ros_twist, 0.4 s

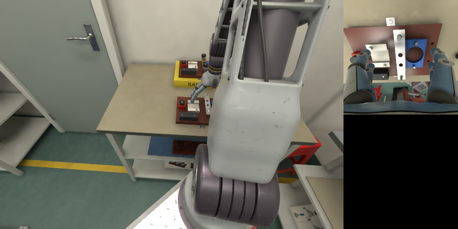R 590 -325 73, 1 0 -100, -69 -72 0, 126, tips 18 -74 147, 18 74 147, -18 74 147, -18 -74 147. Base. Camera 287 141 543, 52 -42 -74, -63 -78 0

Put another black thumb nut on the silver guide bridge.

twist: {linear: {x: -0.023, y: -0.011, z: 0.048}, angular: {x: 0.00, y: 0.00, z: 0.41}}
gripper: {position: 0.104}
thumb: {thumb_x: 0.000, thumb_y: 0.039, thumb_z: -0.002}
index: {index_x: 0.000, index_y: -0.034, index_z: -0.002}
middle: {middle_x: 0.000, middle_y: -0.036, middle_z: -0.002}
ring: {ring_x: 0.000, ring_y: 0.034, ring_z: -0.002}
cmd_vel: {linear: {x: 0.000, y: 0.000}, angular: {z: 0.000}}
